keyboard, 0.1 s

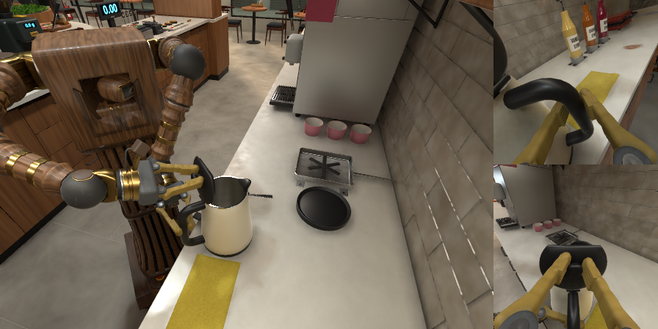R -115 378 412, 86 25 45, 40 21 -89, 18. L -154 524 380, 49 28 -83, -87 3 -50, 15. Camera 659, 1 64 77, 100 -1 0

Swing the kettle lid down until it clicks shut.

R> d1 x2 L> x15
